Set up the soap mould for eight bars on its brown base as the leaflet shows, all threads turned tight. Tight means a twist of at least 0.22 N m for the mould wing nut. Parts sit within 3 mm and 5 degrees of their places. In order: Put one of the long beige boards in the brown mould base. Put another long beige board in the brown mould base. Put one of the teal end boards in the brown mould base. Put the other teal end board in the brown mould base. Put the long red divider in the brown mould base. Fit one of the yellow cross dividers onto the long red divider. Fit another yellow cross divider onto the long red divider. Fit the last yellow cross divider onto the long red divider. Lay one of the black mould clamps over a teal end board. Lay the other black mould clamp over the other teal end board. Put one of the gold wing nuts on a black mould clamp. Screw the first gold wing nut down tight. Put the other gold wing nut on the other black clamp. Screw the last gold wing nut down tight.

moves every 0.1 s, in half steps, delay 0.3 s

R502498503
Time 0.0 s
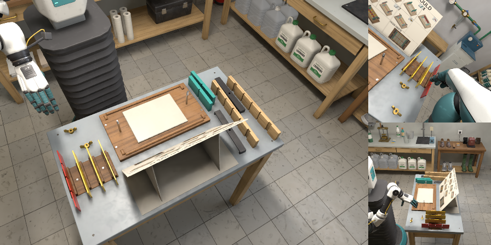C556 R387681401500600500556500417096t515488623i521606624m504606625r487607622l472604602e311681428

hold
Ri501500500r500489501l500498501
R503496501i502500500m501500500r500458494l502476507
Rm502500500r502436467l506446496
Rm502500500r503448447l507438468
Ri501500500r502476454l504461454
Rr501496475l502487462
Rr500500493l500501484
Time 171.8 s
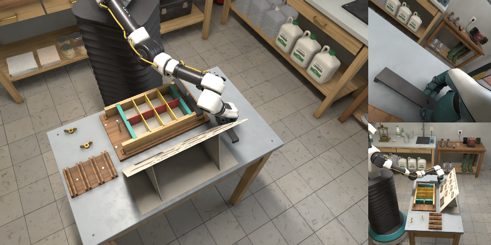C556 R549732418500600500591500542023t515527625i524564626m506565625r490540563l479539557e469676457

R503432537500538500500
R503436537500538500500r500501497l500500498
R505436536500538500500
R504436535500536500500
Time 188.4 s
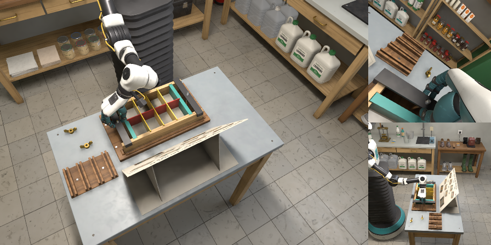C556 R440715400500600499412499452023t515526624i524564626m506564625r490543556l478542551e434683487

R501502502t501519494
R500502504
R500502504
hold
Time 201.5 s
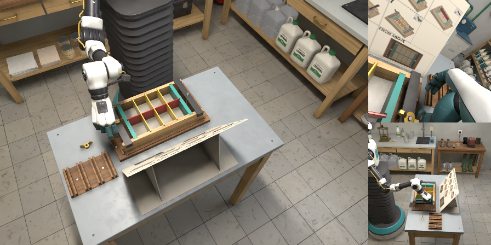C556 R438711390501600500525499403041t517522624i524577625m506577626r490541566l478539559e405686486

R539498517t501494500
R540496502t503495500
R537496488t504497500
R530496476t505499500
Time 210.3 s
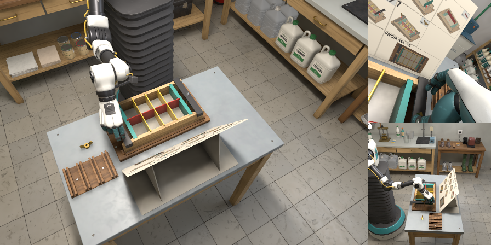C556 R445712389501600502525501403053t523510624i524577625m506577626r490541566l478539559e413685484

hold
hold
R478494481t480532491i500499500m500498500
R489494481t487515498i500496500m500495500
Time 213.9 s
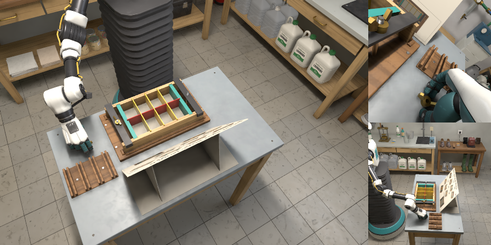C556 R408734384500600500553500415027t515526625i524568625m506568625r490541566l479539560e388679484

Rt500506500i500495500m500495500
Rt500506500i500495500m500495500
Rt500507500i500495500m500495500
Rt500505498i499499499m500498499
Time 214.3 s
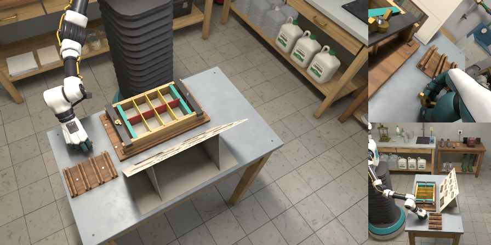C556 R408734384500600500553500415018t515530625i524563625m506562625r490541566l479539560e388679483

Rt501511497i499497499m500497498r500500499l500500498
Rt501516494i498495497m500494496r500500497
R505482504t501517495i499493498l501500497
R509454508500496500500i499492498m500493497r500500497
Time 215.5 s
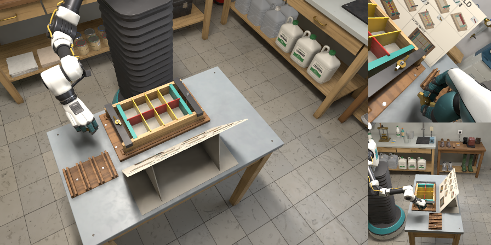C556 R418711393499600500572500430012t515532625i524560625m506559625r491540559l479540554e379675485

R600480551501458497500t501513496i499492498m500495498r500501499l500501499
R603490552502458499500t501514496m500494498r500502499l500501499
R604496554500460500500t501511497i499493498m500496499
R606498553500460500500
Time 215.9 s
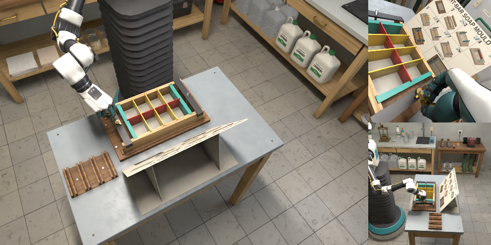C556 R435703403500600500588500453012t515533625i523561625m506559625r490541557l478541552e383676484

R604500554500460500500
R604500554500460500500m500495498
R606500553500460500500
R605498551500460500500
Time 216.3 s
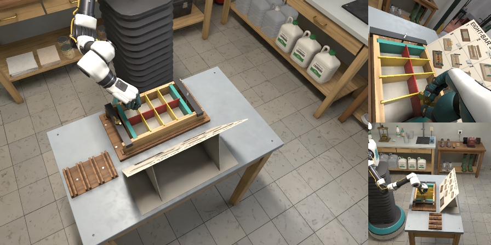C556 R456703414500600500598500480013t515532625i524561626m506560626r490543556l478542551e399682483

R605498551500460500500
R604498554500460500500
R604498554500460500500
R604498554500458500500
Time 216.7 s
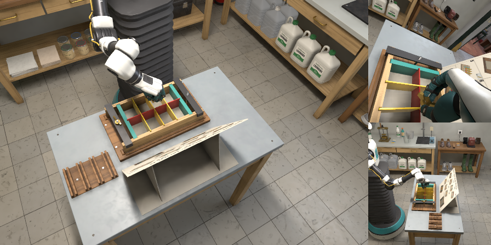C556 R478704424500600500600500508013t515532625i524561626m506559625r490543556l478542551e421685485

R599502550500462500500
R588510547500466500500
R564512535499476498500t501512497
R531506519499488498500t500511497
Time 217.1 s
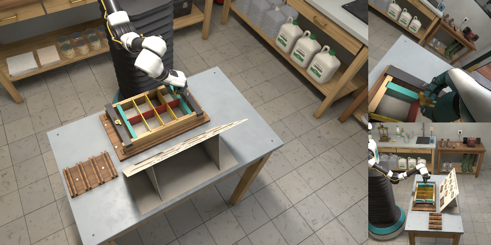C556 R499704434500600500593500537013t515532625i524561626m506559625r490543556l478542551e441681489

Rt501512496
Rt501511497
hold
hold
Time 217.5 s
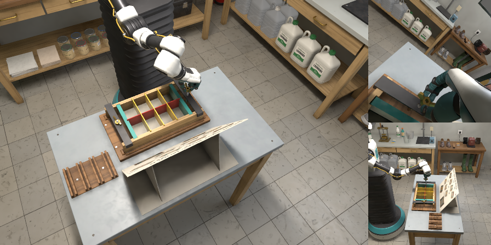C556 R510707439500600500587500549013t515532625i524561626m506559625r490543556l478542551e452676491

R501500502
R500506500
R499510498
R500510500
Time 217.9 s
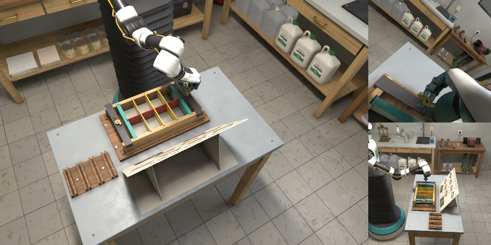C556 R509707439500600500587500549013t515532625i524560626m506559625r490543556l478542551e452676491

R501510502
R500510504
hold
hold
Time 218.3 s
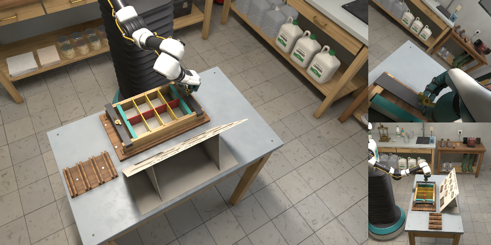C556 R509709438500600500587500549013t515532625i524560626m506559625r490543556l478542551e452676491

hold
R499500503500508500500
R499504503500520500500
R499506503500530500500
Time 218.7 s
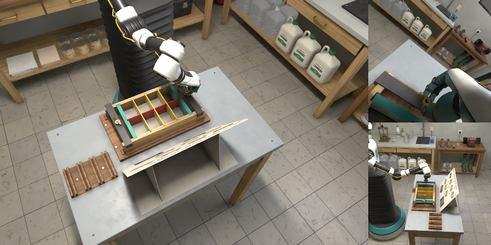C556 R509711439500600500587500549013t515532625i524560626m506559625r490543556l478542551e452677491

R501504502500536500500
R500502504500540500500
R500500504500542500500
R499500503500542500500
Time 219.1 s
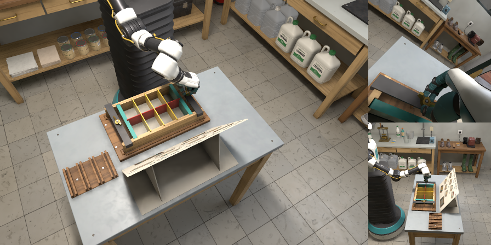C556 R509712439501600500594500535013t515532625i524561626m506559625r490543556l478542551e450680493

R499500503500540500500
R499500503498526501500
Rt503514496m499494497
Rt504515496i499493498m499493497
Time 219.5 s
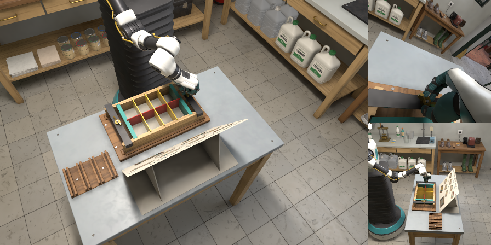C556 R509713439501600500600499507013t514532625i524560625m507560626r490543556l478542551e449686499

Rt504516495i499492497
hold
R499498503t502508498i499496499m500497499
R500496504t500499500i499500500m501500500
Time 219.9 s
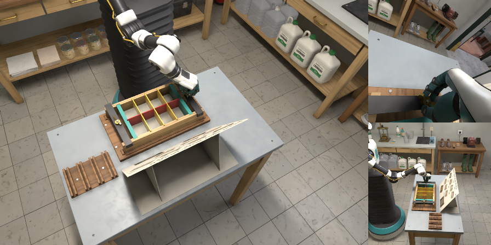C556 R509713439501600500600499499012t514532625i524560625m506559625r490543556l478542551e449688502

R500494504t500497500i499502500m500502500
R502492503t500495500i500504500m500504500
R502490503t500490500i500510500m500510500r500499502l500499501
R506486503500500500500t501485500i500516500m500517500r500497503l501497503
R511486512t501488500i500513500m500514500r500498506l501498505
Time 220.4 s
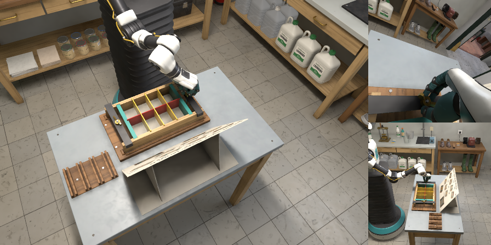C556 R509713439500600500600500499016t514530625i524562625m506561626r490543556l478542551e449688502

R520490528t501494500i500507500m500508500r500499504
R529496534l500500502
R536498528r500500502l500500502
R540498514r500500502
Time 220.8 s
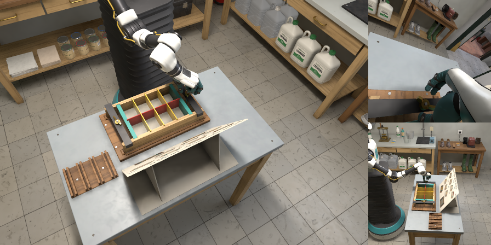C556 R511711440500600500600500499045t515517625i524577626m506577626r490540560l479539555e450687502

R541496500
R536496487r500500502l500500502
R529496474t501504499r500500502
R515496466t500505499r500500502
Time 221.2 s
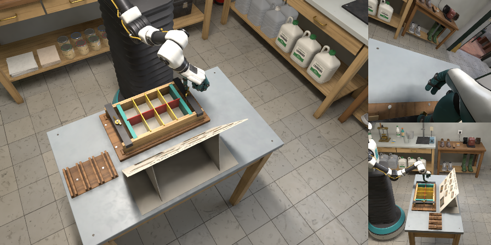C556 R518711444500600500600500499049t514513625i524578626m506578626r490541563l478539557e455687506

R499496462t498505499r500500502l501500501
R483498466t497504499
R471498473
R463498487t495500500
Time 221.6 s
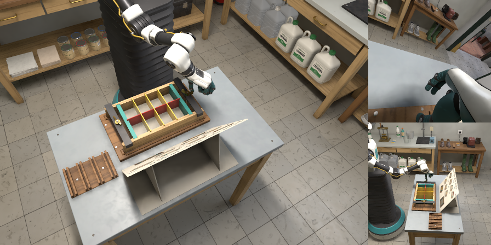C556 R523711439500600500600500499047t518516624i524578626m506578626r490541565l478539559e458681502

R457498501
R461498517t496496501
R469498531t498494501
R484498541t500494501
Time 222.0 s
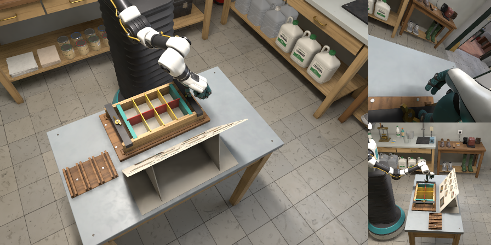C556 R517711434500600500600500499041t515522623i524578626m506578626r490541566l479539559e455680497

R500498544t502495501
R516498541t504496500
R528498533
R537498521t506500500
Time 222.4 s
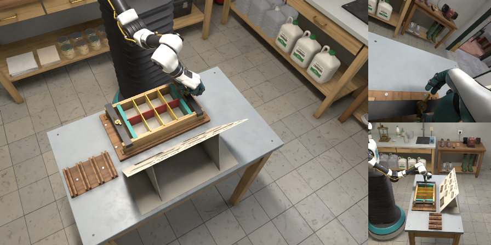C556 R512711439500600500600500499046t511517624i524578626m506578626r490541566l479539559e451686501

R542496506t505502500
R540496489t505504500
R530496476t503506500
R518496467t501507500
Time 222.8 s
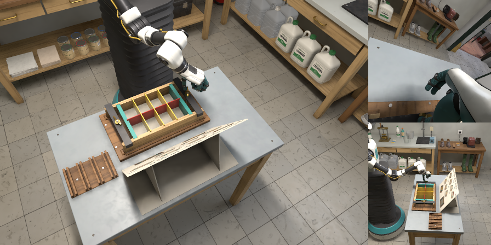C556 R517711444500600500600500499052t514511624i524578626m506578626r490541566l479539559e454687506

R504496463t499507500
R496496468t497506500
R495496482t495504499
Rt494502499
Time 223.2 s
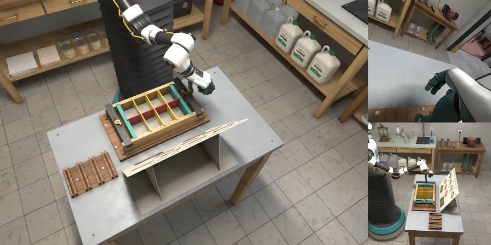C556 R523711439500600500600500499048t520514625i524578626m506578626r490541566l479539559e458681502

Rt494500500
Rt495498500
Rt496497500
Rt497496500
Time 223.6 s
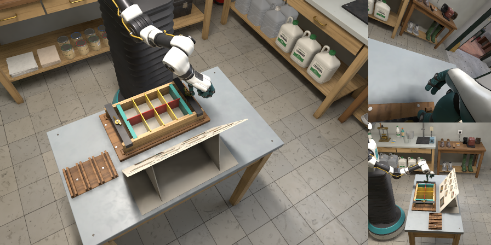C556 R522711436500600500600500499042t517521624i524578626m506578626r490541566l479539559e458679499

Rt497495500
hold
R496498500t498495500
R483498494
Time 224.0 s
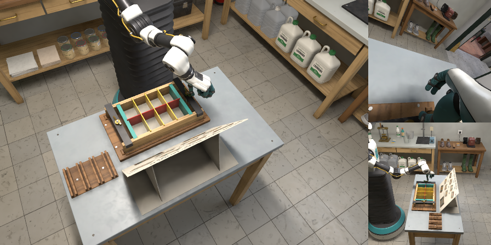C556 R522711436500600500600500499043t514520624i524578626m506578626r490541566l479539559e457679499

R470496487t499495501
R460496495
R461498508
R465500524t501496500
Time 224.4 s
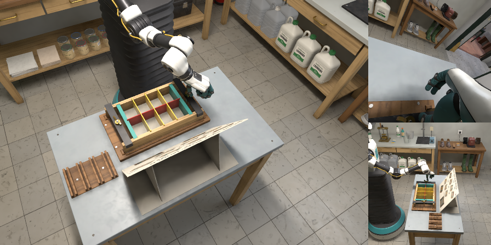C556 R520711435500600500600500499045t514518624i524578626m506578626r490541566l479539559e457679498

R478498535
R494496542t503498500
R508496543
R522496538t504500500
